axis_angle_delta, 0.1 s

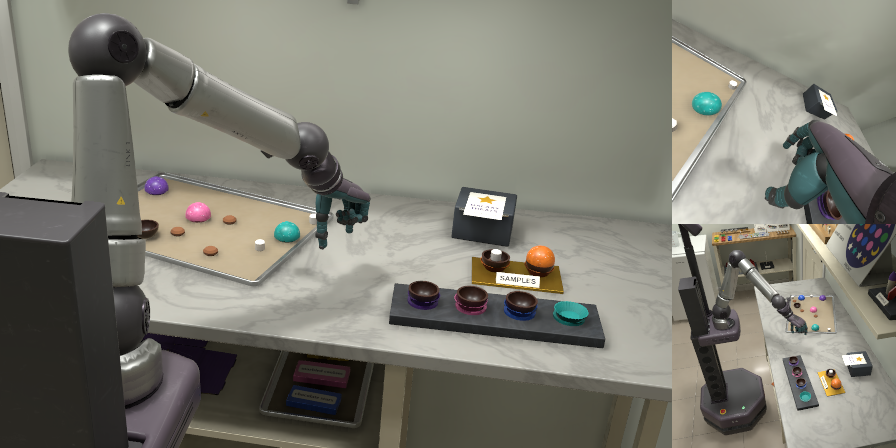R 505 -248 98, 0 0 -100, 87 -49 1, 42, tips 15 8 125, 15 86 126, 7 44 74, -10 40 66, -21 39 60. Base. Camera -783 -416 763, 89 12 -45, 15 -99 4

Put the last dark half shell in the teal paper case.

position: 1.5 6.7 -0.3; rotation: 0.30 -0.01 0.95 1.6; gripper: 4.2; thumb: 0.0 0.0 0.0; index: 0.0 0.0 0.0; middle: 0.0 0.0 0.0; ring: 0.0 0.0 0.0; little: 0.0 0.0 0.0
base: 0.0 0.0 0.0
